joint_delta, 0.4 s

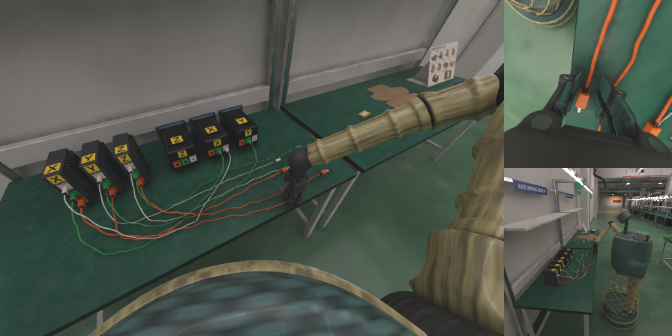R joints 121 47 35 130 -94 -54 150, 544 -237 19, 0 -2 -100, 97 25 0, 33. Torso joints 631. Base. Head -8 47. Camera 129 -11 679, 68 -9 -73, -14 -99 0

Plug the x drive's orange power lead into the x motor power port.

R494500504499495494507467 B500500500
